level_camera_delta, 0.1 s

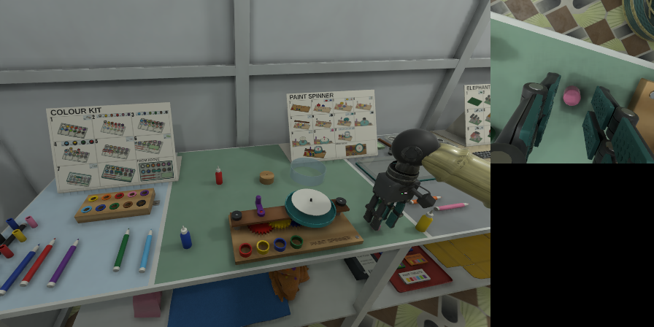R 388 464 429, 0 100 -1, -98 0 -18, 38. Base. Camera 1305, 0 54 84, 100 0 0

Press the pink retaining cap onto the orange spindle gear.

R500516499500500500501 B500500500
